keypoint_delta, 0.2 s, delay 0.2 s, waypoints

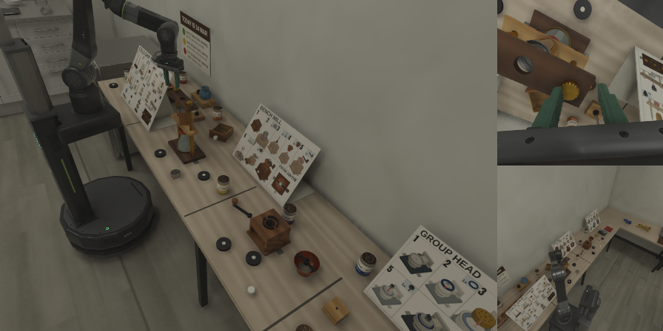R -309 647 1340, 0 100 0, -91 0 42, 44. Base. Camera 982, 4 64 77, 100 -7 0

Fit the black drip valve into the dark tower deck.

R450490508505499518494499484 B500500500
